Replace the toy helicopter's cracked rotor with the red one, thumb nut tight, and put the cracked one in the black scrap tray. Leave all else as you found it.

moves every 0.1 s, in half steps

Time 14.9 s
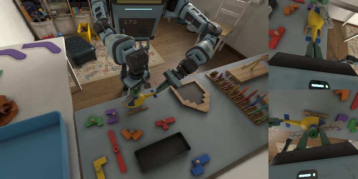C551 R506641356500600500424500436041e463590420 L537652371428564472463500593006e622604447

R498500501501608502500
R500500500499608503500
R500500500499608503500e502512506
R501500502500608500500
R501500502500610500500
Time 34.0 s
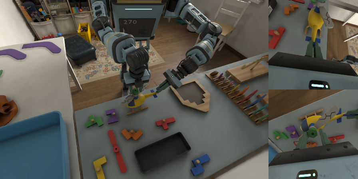C551 R506640357500600499596500529042e461587420 L537652371428564472463500593006e622604447

R498500501502508499500
R498500501501546502500
R497502499501586502500
R500500500501604502500
R500500500500608500500
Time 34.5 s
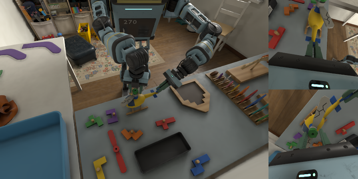C551 R506641357500600500597500477042e462587420 L537652371428564472463500593006e622604447

R500500500500608500500
R497502499501608502500
R500500500501608502500e507508503
R503500501499608503500
R500500500499608503500
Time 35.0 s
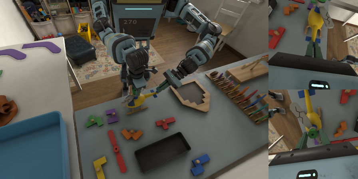C551 R506640357500600500533500406042e463589420 L537652371428564472463500593006e622604447

R500500500500610500500
R498500501500610500500
R498500501501608502500
R500500500501608502500
R500500500499608503500
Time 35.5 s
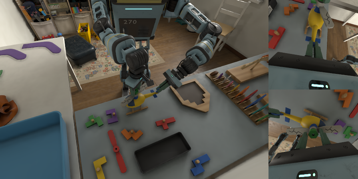C551 R506640357500600500438500422042e463589420 L537652371428564472463500593006e622604447

R500500500499608503500
R500500500500608500500
R500500500500608500500
R500500500501608502500
R500500500501608502500
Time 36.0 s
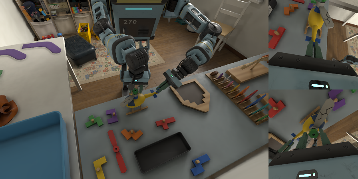C551 R506640357500600500401500510042e463590421 L537652371428564472463500593006e622604447

R500500500499608503500e504510502
R500500500499610503500
R501500502501610502500
R500500500501608502500
R500502500500608500500
